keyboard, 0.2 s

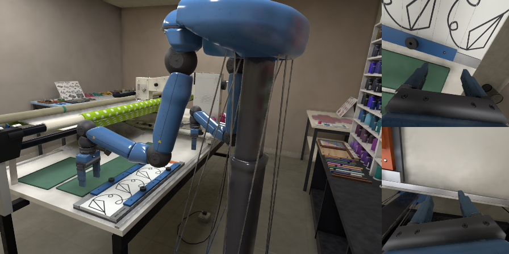R 42 490 1409, 0 100 0, 4 0 100, 60. L -413 490 918, 0 100 0, -26 -1 -96, 80. Base. Camera 1422, 1 25 97, 100 -5 0

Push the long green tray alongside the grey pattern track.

L> a1 r12 i1 j2
